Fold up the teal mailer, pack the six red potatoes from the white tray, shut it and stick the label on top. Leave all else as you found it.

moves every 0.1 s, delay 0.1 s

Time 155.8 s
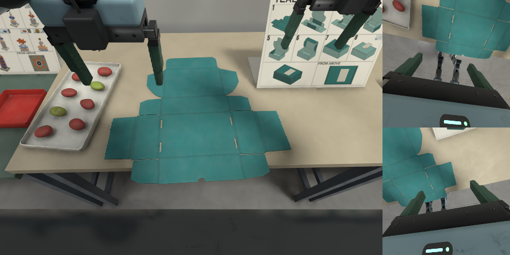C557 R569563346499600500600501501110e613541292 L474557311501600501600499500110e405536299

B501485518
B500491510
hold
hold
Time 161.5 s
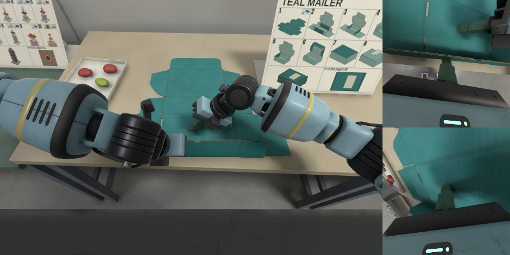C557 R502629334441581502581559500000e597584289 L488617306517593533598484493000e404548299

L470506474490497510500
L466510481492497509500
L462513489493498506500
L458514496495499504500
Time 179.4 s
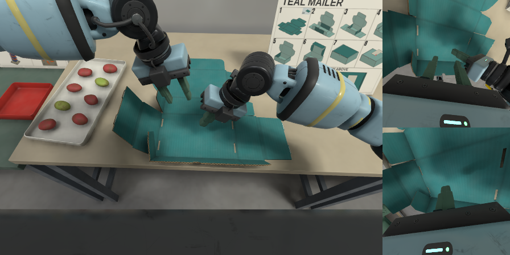C557 R515612327459591502591541497000e605572291 L500594332536593498593464496038e410538301

R541481473499500487500 L530538500500500487500e508531503
R541485470499500488500 L522539500500500489500e506530501
R540487469499500488500 L515539500500500491500e503530499
R538493468499500488500e523484487 L511539500500499492500e503530497
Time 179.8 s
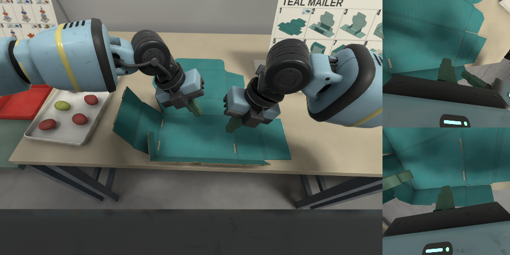C557 R532604315476597502597524496000e616564286 L510610332551586498586449496000e412551302

R536499465499500488500 L509537500500500493500e504528497
R533506462498500489500 L506535500500500496500
R529514461499500489500 L503533500500500498500
R524522466501500490500 L501529500
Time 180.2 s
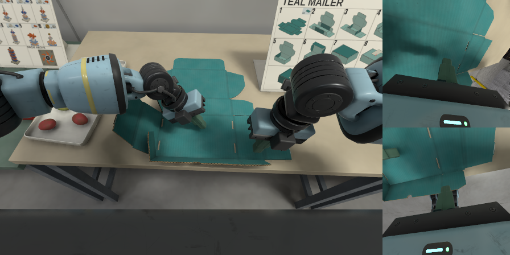C557 R546607299493600502600507495000e624561279 L513626332557582498582443496000e414562300

R518530473504500492500 L500527500
R510539485509500496500 L500516500
R504543495511499498500
R501528500507499499500 L499515499
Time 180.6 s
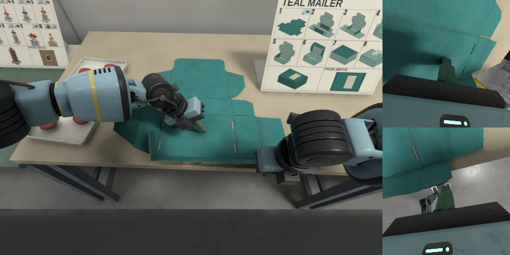C557 R552623293501599513600500496000e627569274 L513629333558581498581442496000e415565300

R500509502503500500500
hold
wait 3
R500501502
R501501503
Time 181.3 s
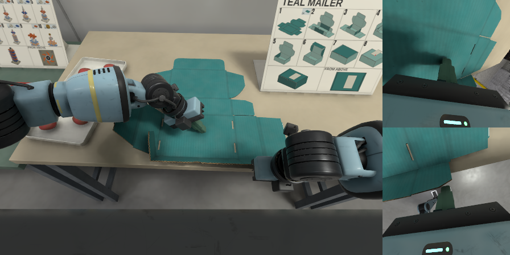C557 R552625293501599516600500496000e627570273 L513629333559581498581441496000e415565300

R501501503
hold
hold
R502502513507500500500
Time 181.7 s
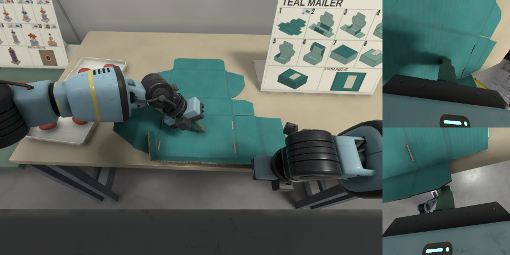C557 R552625293501599516600500496000e627570273 L513629333559581498581441496000e415565300

R503502524515500500500e502499498
R502501528515499501500e503498497
R500499530512498503500e504497496
R494497532505498507500
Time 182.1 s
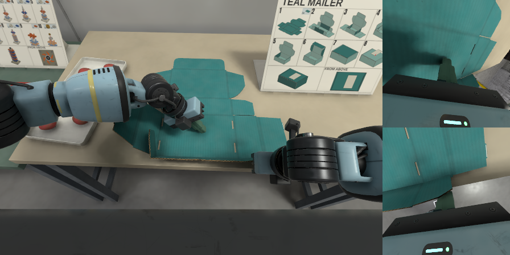C557 R552625304498594535600503497000e629569272 L513629333559581498581441496000e415565300

R488495532498497509500
R481493528491497509500
R475494520486498508500
R472496513484499506500
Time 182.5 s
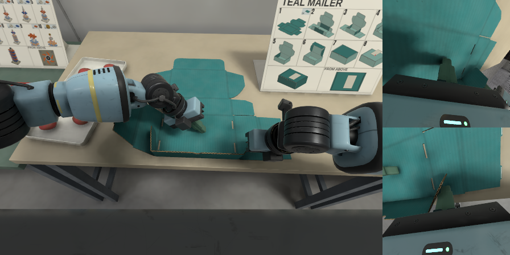C557 R544623315485596524599515500000e625568277 L513629333558581498581442496000e414565300

R471499507484500505500
R468501500486499507500
R466503494489499510500e484507511
R471506487494500511500
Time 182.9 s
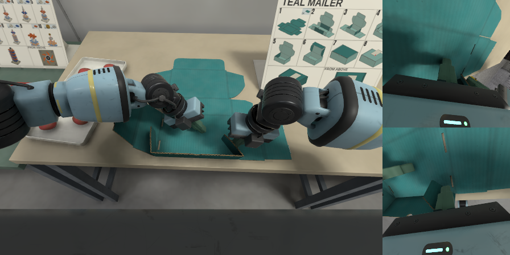C557 R530623315475597503597526497000e616570284 L513629333558581498581441496000e415565300

R481506485498500509500
R497490499499500503500
R512471517500500498500
R521462523500500494500
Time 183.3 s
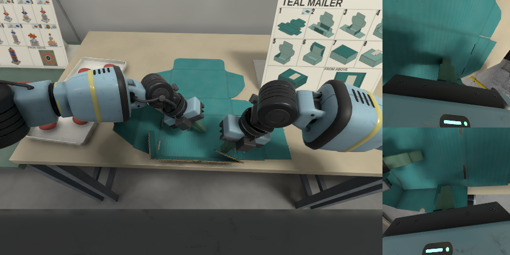C557 R528618314469595502595531496000e616569285 L513629333559581498581441496000e415565300

R525462520499500492500
R527469521499500492500
R529478525499500492500
R532490531499500492500e502484503
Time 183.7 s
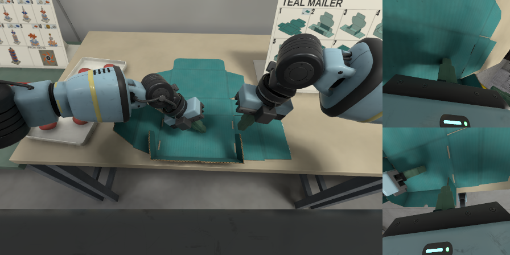C557 R539604323480598501598520496000e618560287 L513629333559581498581441496000e415565300

R534499537500500493500
R535504539500500493500
R534506539500500493500
R530511536500500493500
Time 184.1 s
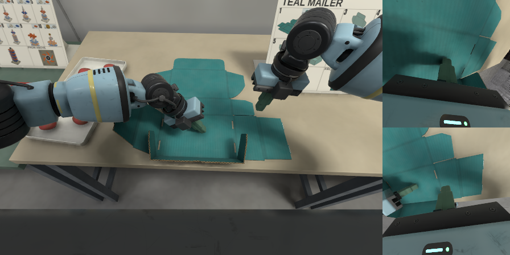C557 R554604339490600500599510496000e617556288 L513629333559581498581441496000e414565300

R525518532500500494500
R518528526500500496500
R512538521
R506546517e489515504
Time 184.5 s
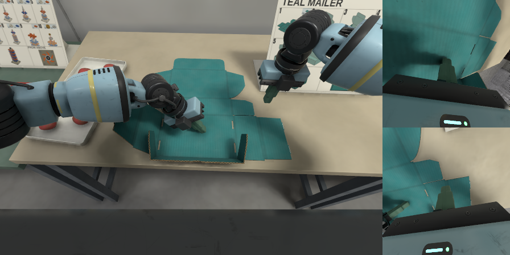C557 R562615350496600500600504496000e613560291 L513629333559581498581441496000e415565300

R503545514501500499500
R501529509
R500512504
hold
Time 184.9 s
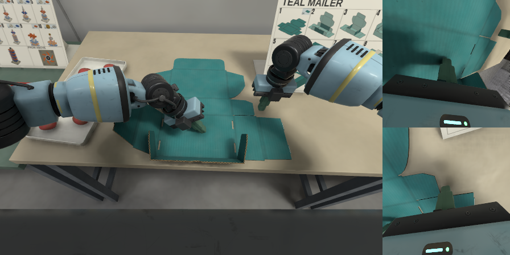C557 R563627354497600500600503496000e609564292 L513629333559581498581441496000e415565300

hold
R500501501
hold
hold
R500502501
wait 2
R500501501
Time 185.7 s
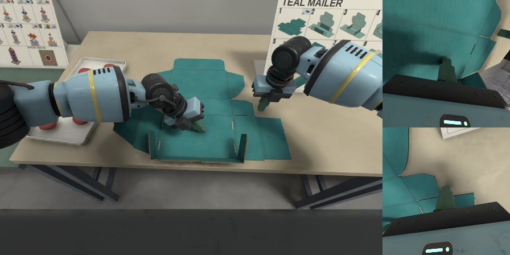C557 R563627354497600501600503496000e609564292 L513629333559581498581441496000e415565300

hold
R500506501
R499514501
R496516501
R494509501
R491507501
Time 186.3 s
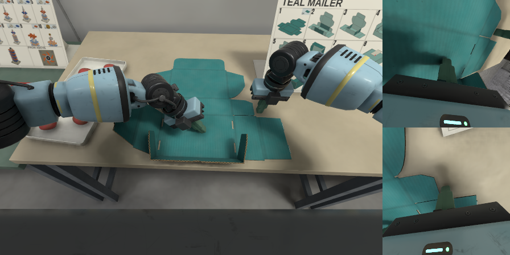C557 R562630354497600501600503496000e608566292 L513629333558581498581442496000e415565300

R487507501
R486503501
R489495501500500504500
R491486501500500506500
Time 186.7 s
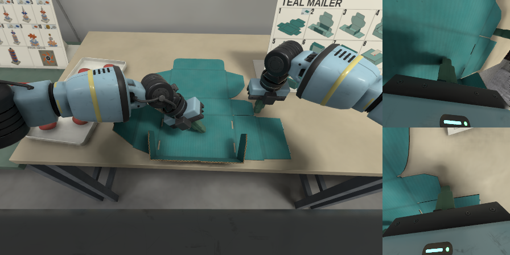C557 R560630354498600500600502496000e607566293 L513629333558581498581442496000e414565300

R489480502500500507500
R486480502500500507500
R484481502500499507500 L500515499499500501500
R492490501500499509500
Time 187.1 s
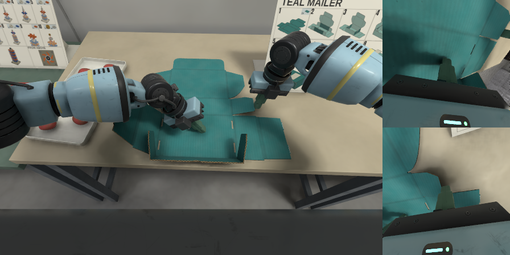C557 R558622354491600501599509495000e608563293 L513629333558581498581442496000e414565300

R508504500500500510500e516502489
R518518500500500510500
R516527501501500508500
R509526501501500506500
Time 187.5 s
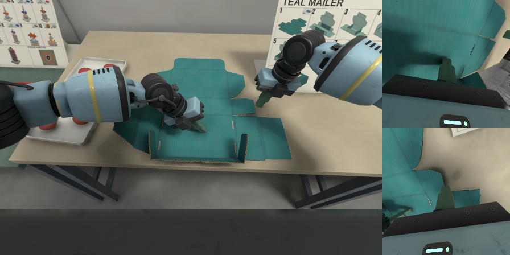C557 R561624354478598501597522496000e614566288 L513629333559581498581441496000e414565300

R504514501500500503500
hold
hold
hold
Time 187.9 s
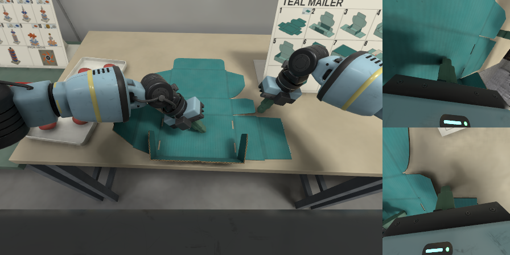C557 R563629354474597502596526496000e615568286 L513629333559581498581441496000e414565300

R492497502500500503500
R484492503500500507500
R482486503500500511500
R483482502500500514500
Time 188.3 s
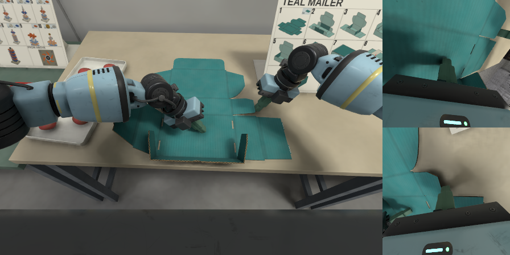C557 R559625354466594502594534496000e615568286 L513629333559581498581441496000e414565300

R477484502501500512500 L500515499
R471490502500500508500
R468496503500500504500e488500509
R466499503
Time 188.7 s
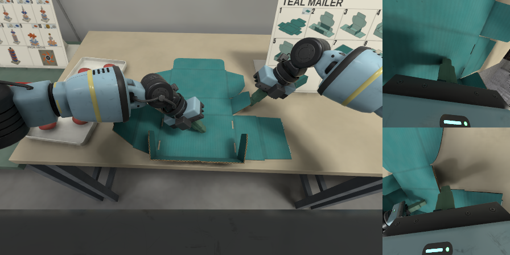C557 R548620354454589502589546497000e613569288 L513629333559581498581441496000e414565300

R465505503
R464512503
R468515503499500495500
R474517502499500490500
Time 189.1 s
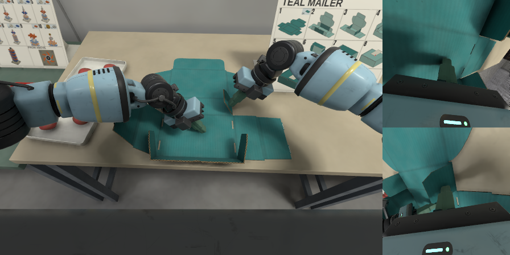C557 R533623355457590502590543496000e603571293 L513629333559581498581441496000e414566300

R483515502500500491500
R495510502500500495500
R508487501500500501500
R519464500500500504500e523484495
